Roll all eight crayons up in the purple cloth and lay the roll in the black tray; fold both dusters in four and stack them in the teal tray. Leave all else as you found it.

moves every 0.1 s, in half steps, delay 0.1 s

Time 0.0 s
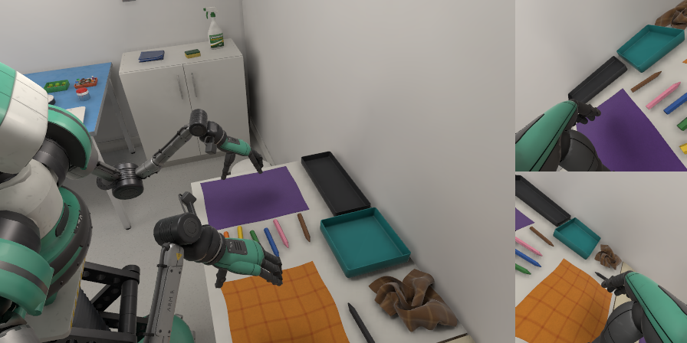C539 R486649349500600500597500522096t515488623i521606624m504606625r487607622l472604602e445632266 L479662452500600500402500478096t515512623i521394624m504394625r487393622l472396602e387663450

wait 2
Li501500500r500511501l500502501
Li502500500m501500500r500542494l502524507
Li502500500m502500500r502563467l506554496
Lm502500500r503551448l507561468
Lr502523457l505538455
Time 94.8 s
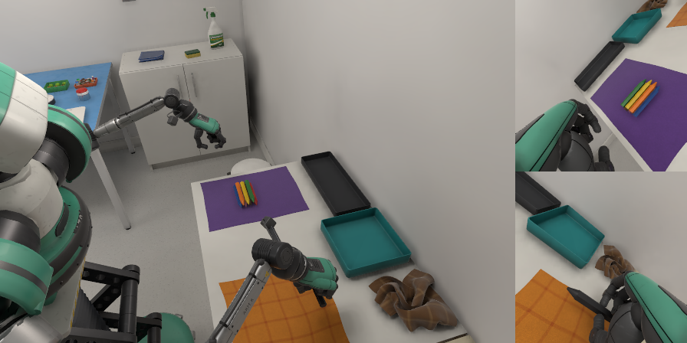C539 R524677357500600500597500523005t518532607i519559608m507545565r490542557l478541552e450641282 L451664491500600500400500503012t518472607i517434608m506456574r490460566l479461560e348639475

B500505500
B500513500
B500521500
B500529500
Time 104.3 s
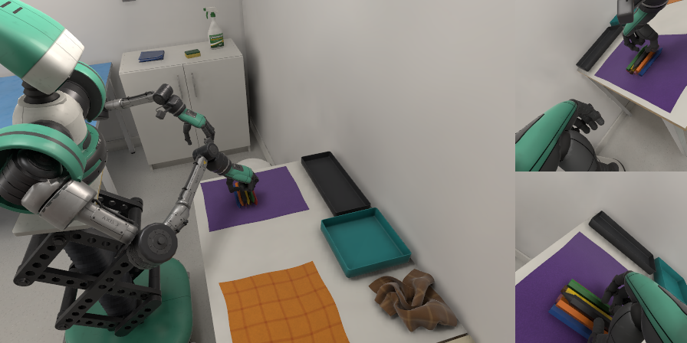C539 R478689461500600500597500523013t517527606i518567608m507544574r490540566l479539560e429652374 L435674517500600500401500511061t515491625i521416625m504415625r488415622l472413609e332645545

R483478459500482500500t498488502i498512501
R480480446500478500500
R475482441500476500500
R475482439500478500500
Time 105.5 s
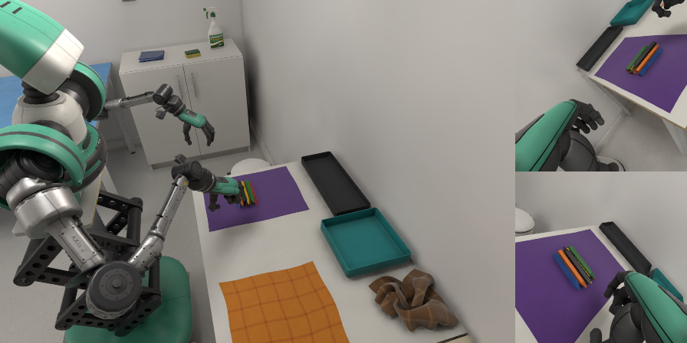C539 R467679434501600500583499555032t515514608i516579609m507544574r490540566l479539560e421641339 L434674517500600500401500511061t515491625i521416625m504415625r488415622l472413609e332645545

hold
Rt501499503i500503505m500500504
Rt502492511i501511513m499503520r500497509l500500502
Rt501484515i502520515m498525542r499505534l501500523
Rt498478511i504521509m498549545r497538553l497521545
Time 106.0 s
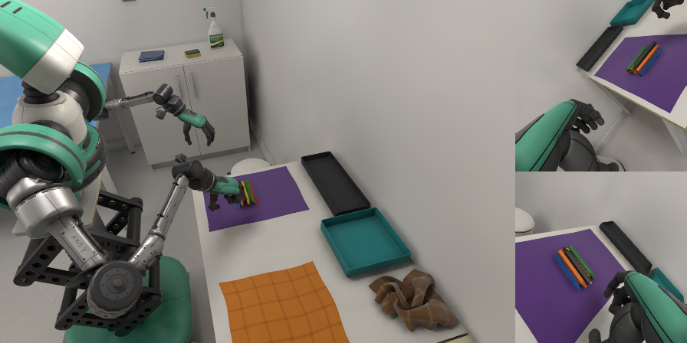C539 R467679434500600500584500555037t516512613i515584615m506543581r490539568l479539560e421641340 L435674517500600500401500511061t515491625i521416625m504415625r488415622l472413609e332645545

Rt500483504i505511503m499557528r496564543l491554542
Rt499490500i504505500m500532509r498554520l492559520
Rm500518500r502526502l496543497
Rr501513498l501516494
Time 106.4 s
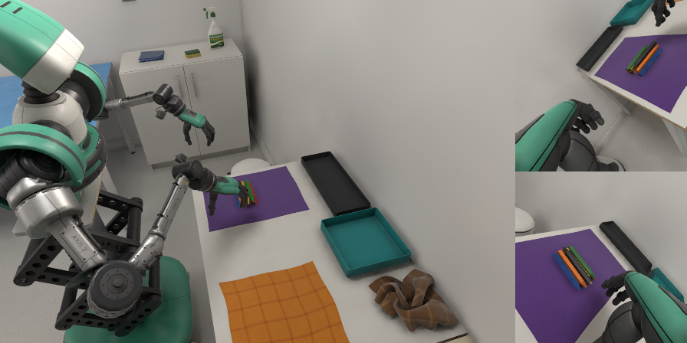C539 R467679434500600500584500555094t516491624i520604625m504596626r486586623l473574610e421641340 L435674517500600500401500511061t515491625i521416625m504415625r488415622l472413609e332645545

Rt500499500l501508496
Rt500501501i500498501m500498500r500500499l501487505 L500500498t500499500i500503500m500502500r500502500l500503500
R496502499t500507502i500493501m500491500r500490500l500491505 L503504486t500493500i500508500m500508500r500508500l500508500
R490504498t500511501i500489500m500488500r500488500l500495503 L506508473t500489500i500512500m500512500r500512500l500512500
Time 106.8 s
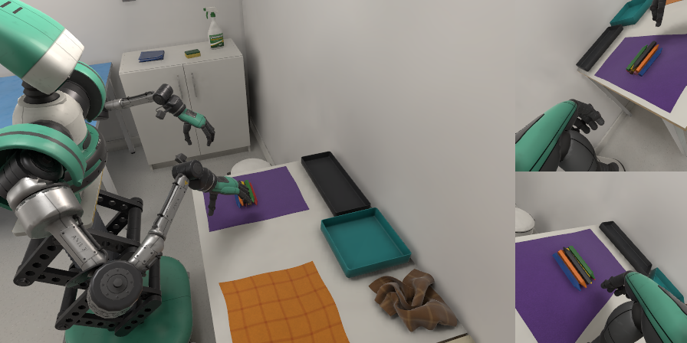C539 R467679434500600500584500555096t515488623i521603625m504605625r487605622l472600604e421641340 L435674517500600500401500511060t515491625i521416625m504416625r488415622l472414609e332645545

R488504497t500514501i500489500m500489500r500488500l500497501 L510508465t500489500i500511500m500511500r500511500l500510500
R488504497t500511500i500491500m500488500r500488500l500491502 L511508463t500491500i500505500m500505500r500505500l500505500
R490504498t499510500i500489500m500488500r500488500l500487501 L511510463t500497500i500502500m500503500r500503500l500502500
R490504498t499510500i500489500m500488500r500488500l500492499 L509510463499500498500t500499499i500501500
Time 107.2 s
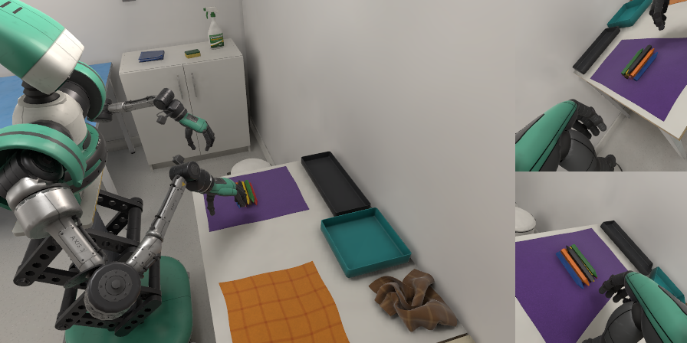C539 R465680434500600500584500555075t516502625i521591626m504592625r488591622l473590609e420641339 L436675511500600500401499511037t515480625i521428625m504428625r488427622l472426609e336648544

R488504497t500510500i500490500m500488500r500488500l500495498 L509510463t501492498i500506499m500504499
R486506497t500509500i500489500m500488500r500493500l500494499 L509508463t500497500i500501500m500501500
R488506497t500509500i500495500m500495500r500495500 L510508465t500492499i500503500m500501500
R490504498t500509500i500494500m500496500r500497500 L510510465t499503501i500497501m500499501
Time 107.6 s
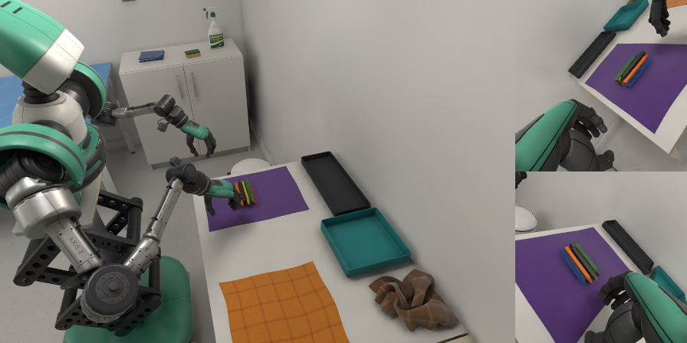C539 R463681433500600500584500555049t515513625i521578626m504577626r488575622l473578609e419641338 L438678503500600500401500511028t516475624i521432625m504431625r488429622l472427609e340652541

R490504498t501505499i500495499m500497499 L510510465m500499500
R488504497t500501500i500497500m500498500 L510510465
R486504499t500501500 L508510465t500502500
R488504499 L509510463
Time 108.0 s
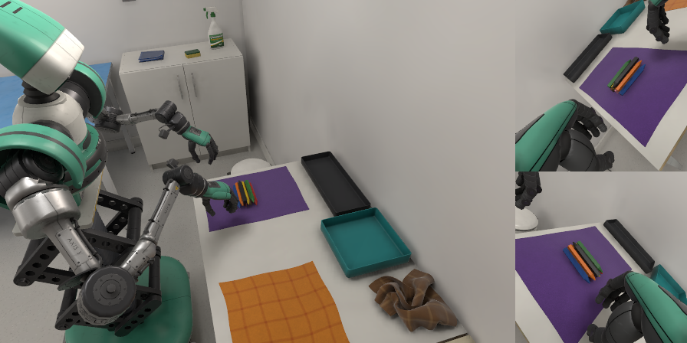C539 R460682433500600500584500555033t515522624i521570625m504570625r488571622l473573609e418642337 L441680496500600500401500512030t515475624i521430626m504430625r488429622l472427609e345656538

R488506497 L511510463
R488506497 L510510465498500500500
R490506498 L508510467
R492508500 L507512471
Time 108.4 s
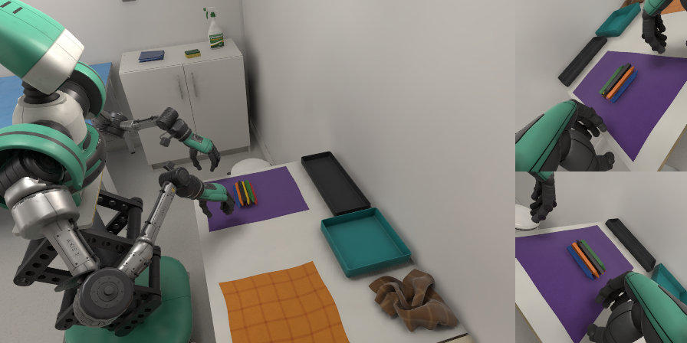C539 R458683432500600500584500555033t515523625i521570626m504571626r488571622l473573609e417642336 L443683488500600500401500512032t515477624i521430626m504430625r488429622l472427609e349660533

R494512501 L507516479
R495516503e500500500 L503518486
R497518503 L502520492
R499520504 L501522494
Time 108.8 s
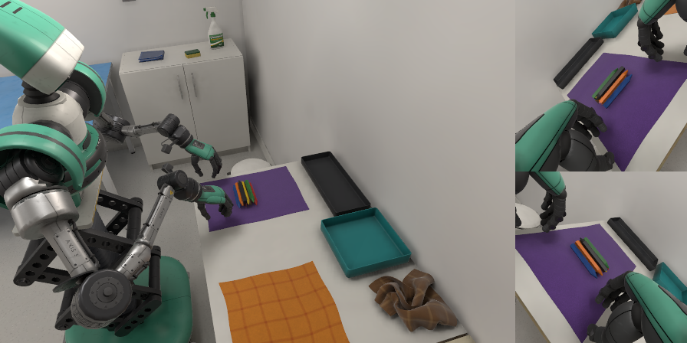C539 R456686433500600500584500555033t515523625i521570626m504571626r488571622l473573609e416642336 L444686482500600500401501512032t515477624i521430626m504430625r488429622l472427609e351663529

R499522504 L501520496
R500520502 L500520498
R500516502 L500518498
R500514500 L500514498
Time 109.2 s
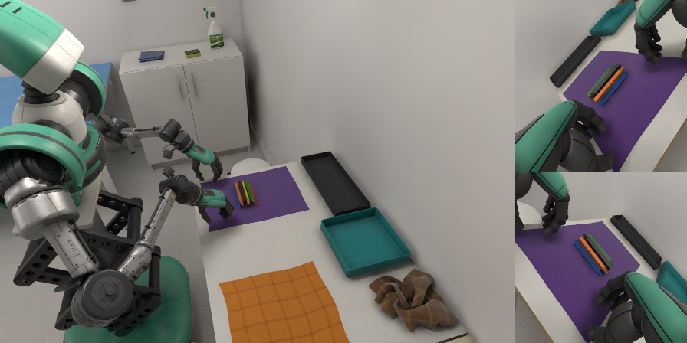C539 R456691433500600500584500555033t515523625i521570626m504571626r488571622l473573609e415644336 L445691481500600500401500512032t515477624i521430626m504430625r488429622l472427609e350663528

R500512500 L500510500
R500510500 L500510500
R500510500 L500510500
R500510500 L500510500
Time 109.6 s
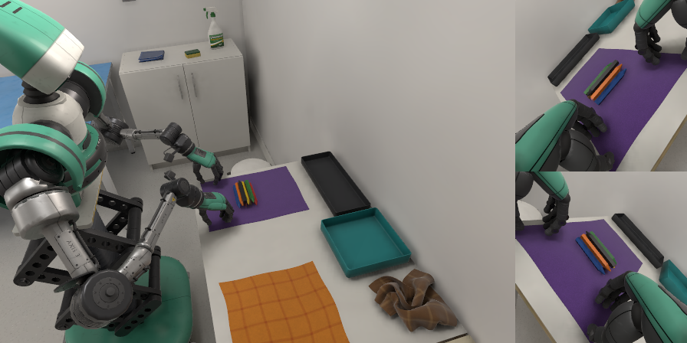C539 R456693433500600500584500555033t515523625i521570626m504571626r488571622l473573609e415645337 L445693481501600500401501512032t515477624i521430626m504430625r488429622l472427609e349663528

R500510500 L500510500
R500508500 L500508500
R500506500 L500506500
hold
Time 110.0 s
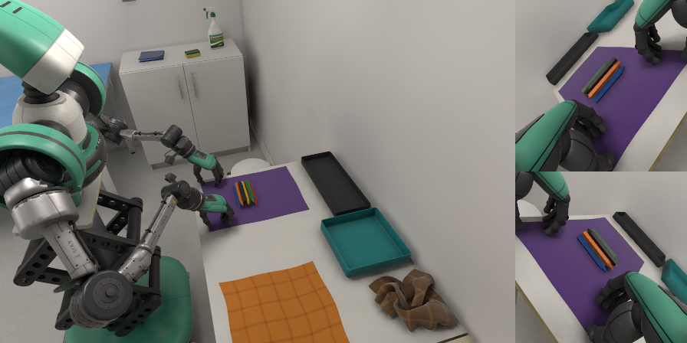C539 R456696433500600500584500555033t515523625i521570626m504571626r488571622l473573609e414645337 L445696481501600500401501512032t515477624i521430626m504430625r488429622l472427609e348664528

hold
R501502502t500504499i500497499m500499499r500495500l500495500 L502502500t501497500i500503500m500501500r500505500l500505500
R503504503t501511498i500493499m500497499r500493500l500493500 L504504499t501488497i500508498m500503499r500507500l500507500
R503504503t502520494i500489497m500495498 L504504499t502478494i500512497m500506498
